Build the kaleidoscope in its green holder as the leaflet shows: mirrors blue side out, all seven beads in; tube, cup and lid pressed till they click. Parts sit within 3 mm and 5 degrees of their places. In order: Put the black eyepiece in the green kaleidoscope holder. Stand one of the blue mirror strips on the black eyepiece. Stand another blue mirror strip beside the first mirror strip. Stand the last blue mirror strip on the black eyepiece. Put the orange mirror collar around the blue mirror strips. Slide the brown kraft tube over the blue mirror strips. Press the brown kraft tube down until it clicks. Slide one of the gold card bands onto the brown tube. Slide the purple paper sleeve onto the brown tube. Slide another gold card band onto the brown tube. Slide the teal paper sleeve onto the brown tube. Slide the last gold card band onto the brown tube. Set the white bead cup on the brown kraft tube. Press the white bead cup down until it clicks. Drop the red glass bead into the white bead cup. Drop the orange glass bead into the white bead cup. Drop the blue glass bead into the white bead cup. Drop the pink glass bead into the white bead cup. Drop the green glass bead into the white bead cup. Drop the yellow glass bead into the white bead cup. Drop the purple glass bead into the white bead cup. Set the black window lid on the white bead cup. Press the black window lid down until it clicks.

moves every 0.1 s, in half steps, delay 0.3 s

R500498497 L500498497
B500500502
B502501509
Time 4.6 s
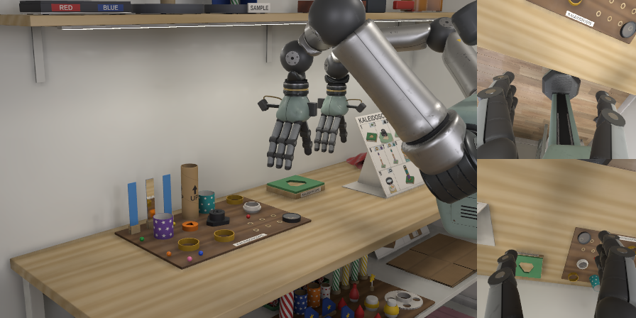C516 R565604683500600500448500415126t500425645i523574647m500574647r477574647e640523674 L528590588500600500553500585126t500576645i523426647m500426647r477426647e540509513

R503498497 B504502518
B505502527
B506503536
L502500496 B508504544
B509505551
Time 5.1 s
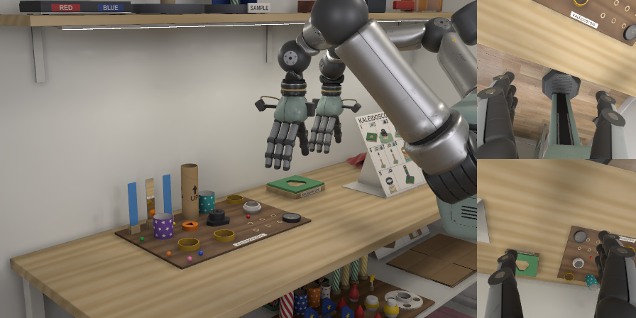C516 R559604680500600500451500413126t500425645i523574647m500574647r477574647e635523674 L525590584499600500549500587126t500576645i523426647m500426647r477426647e540509510

B510506557
B511506563
B512506569
R501498497 B513507574
B514508578
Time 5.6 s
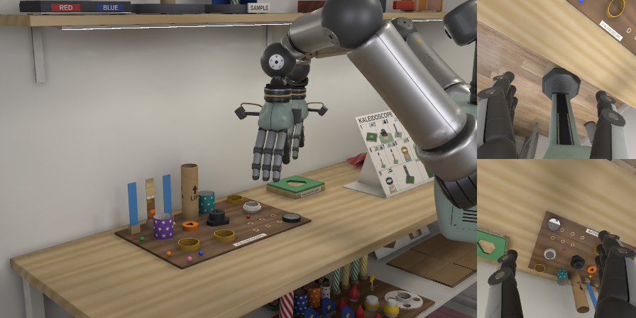C516 R530604662500600500468500405126t500425645i523574647m500574647r477574647e608523671 L515590561499600500532500595126t500576645i523426647m500426647r477426647e543509493

B514508579
B514508579
B514508580
B514508578
B514508578
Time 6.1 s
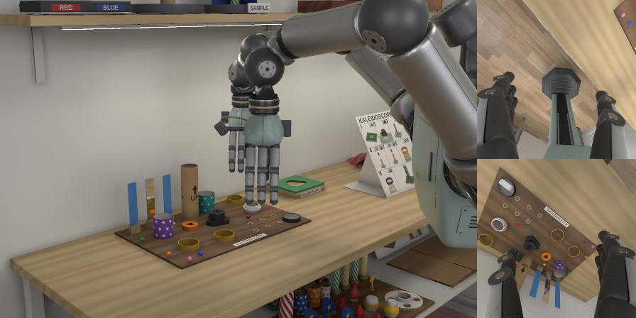C516 R493604624500600500497500400126t500425645i523574647m500574647r477574647e567523656 L508590523500600500503500600126t500576645i523426647m500426647r477426647e554509467

B513507574
B512507572
B512506567
B511506561
B510505556
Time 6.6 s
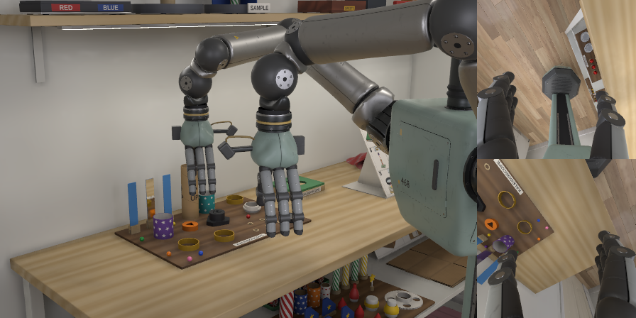C516 R468604577500600500527500404126t500425645i523574647m500574647r477574647e529523628 L512590485500600500474500596126t500576645i523426647m500426647r477426647e574509444

B508504548
B507504540
B506503531
B504502523
B503501515
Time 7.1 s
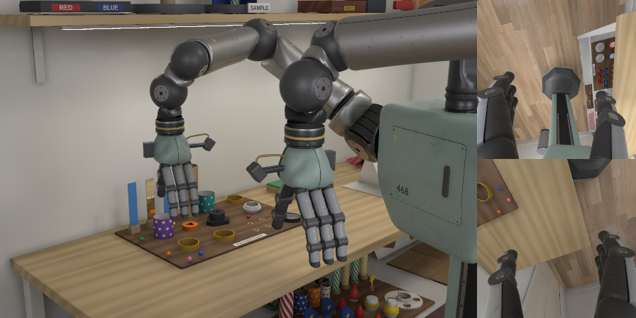C516 R460604539500600500547500412126t500425645i523574647m500574647r477574647e507523600 L522590458500600500454500589126t500576645i523426647m500426647r477426647e592509431

L501498503
hold
hold
hold
hold
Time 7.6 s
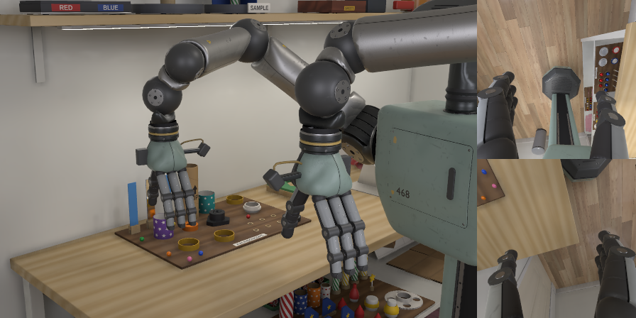C516 R459604527500600500552500415126t500425645i523574647m500574647r477574647e501523590 L526590451500600500448500586126t500576645i523426647m500426647r477426647e599509428

hold
R503496499 L503496499
R502488501e498492495 L502490501e496492500
R504478502e498482495 L504480502e496482500
R504470500e498472495 L504470502e496472500
R504462500e498464495 L504462500e496464500
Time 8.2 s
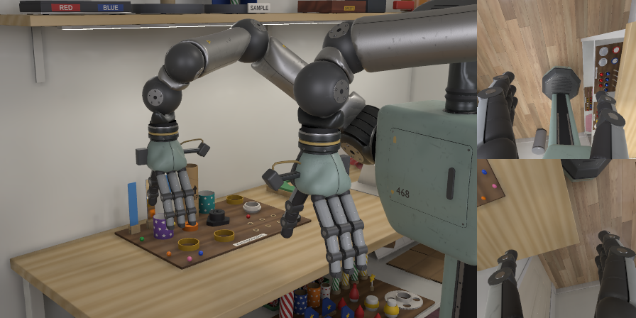C516 R459603528500600500552500415126t500425645i523574647m500574647r477574647e501523590 L526590451500600500448500586126t500576645i523426647m500426647r477426647e599509428

R503452499e499458493 L503454499e497458503
R502446501e501456492 L503446499e498456506
R502450501e500458494 L502450501e496458505
R504460500e498462495 L502460501e496462500
R503460499e498462495 L502460501e496462500
